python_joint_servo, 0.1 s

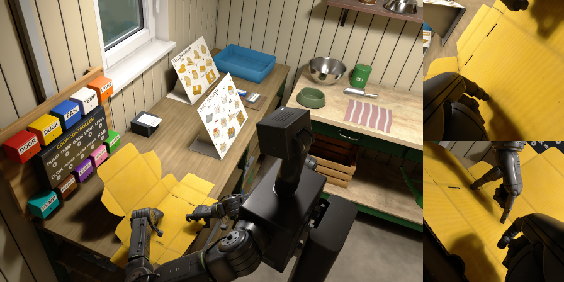R joints 9 34 -60 129 -13 -65 50, 368 -29 20, 24 10 -97, 89 38 26, 35, tips 13 6 92, 13 70 92, 5 37 63, -9 34 56, -18 33 50. L joints 49 37 -71 92 72 -48 -40, 504 71 10, 18 3 -98, -14 99 0, 63, tips 12 12 103, 11 -91 103, 5 -37 63, -9 -34 56, -18 -33 50. Torso joints 795. Base. Camera -116 712 1210, 39 -66 -64, -83 -56 6
right.servo_j([0.156, 0.588, -1.045, 2.245, -0.227, -1.140, 0.867])
right.gripper.move(0.035)
right.move_thumb(0.013, 0.006, 0.092)
right.move_index(0.013, 0.070, 0.092)
right.move_middle(0.005, 0.037, 0.063)
right.move_ring(-0.009, 0.034, 0.056)
right.move_little(-0.018, 0.033, 0.050)
left.servo_j([0.855, 0.650, -1.236, 1.613, 1.261, -0.838, -0.703])
left.gripper.move(0.063)
left.move_thumb(0.012, 0.012, 0.103)
left.move_index(0.011, -0.091, 0.103)
left.move_middle(0.005, -0.037, 0.063)
left.move_ring(-0.009, -0.034, 0.056)
left.move_little(-0.018, -0.033, 0.050)
torso.move(0.795)
base.move(0.000, 0.000, 0.000)

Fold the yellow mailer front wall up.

right.servo_j([0.209, 0.572, -1.021, 2.269, -0.158, -1.193, 0.832])
right.gripper.move(0.020)
right.move_thumb(0.012, 0.011, 0.090)
right.move_index(0.013, 0.069, 0.092)
right.move_middle(0.005, 0.036, 0.063)
right.move_ring(-0.009, 0.034, 0.055)
left.servo_j([0.845, 0.645, -1.239, 1.594, 1.276, -0.829, -0.726])
left.gripper.move(0.048)
left.move_thumb(0.017, 0.004, 0.106)
left.move_index(0.015, -0.088, 0.104)
left.move_ring(-0.009, -0.033, 0.056)
left.move_little(-0.017, -0.033, 0.050)
